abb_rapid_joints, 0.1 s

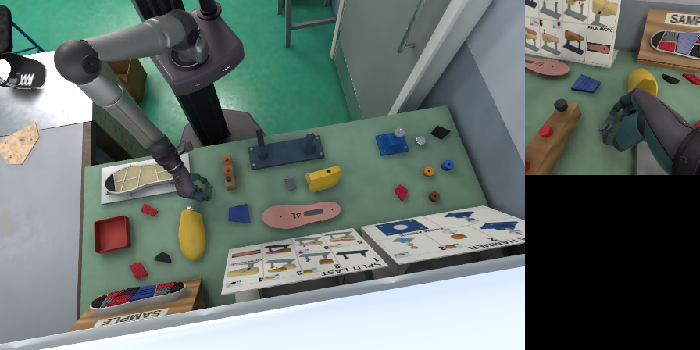R joints 68 60 18 118 122 32 -142, 423 -198 865, 26 46 -85, 87 -49 0, 20, tips 15 22 124, 16 71 125, 6 44 74, -10 40 66, -21 39 59. Torso joints 779. Base. Camera 878 -188 1999, -32 15 -93, 56 83 -6
MoveAbsJ [67.9,60.0,18.1,118.4,121.6,32.4,-141.9], vmax, fine, tool0;
g_MoveTo 20.3;
Set_thumb [15.4,22.0,124.0];
Set_index [15.5,70.9,125.3];
Set_middle [6.3,43.7,73.9];
Set_ring [-10.1,40.0,65.9];
Set_little [-21.4,39.3,59.1];
Set_torso [779.4];
Set_base [0.0,0.0,0.0];

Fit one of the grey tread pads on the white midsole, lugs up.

MoveAbsJ [68.1,59.0,18.4,119.0,121.4,32.1,-141.3], vmax, fine, tool0;
g_MoveTo 5.3;
Set_thumb [15.5,25.5,123.3];
Set_index [16.1,67.0,124.6];
Set_middle [6.3,43.7,71.3];
Set_ring [-10.1,40.0,63.2];
Set_little [-21.4,39.3,56.2];
Set_base [0.1,-0.1,0.0];
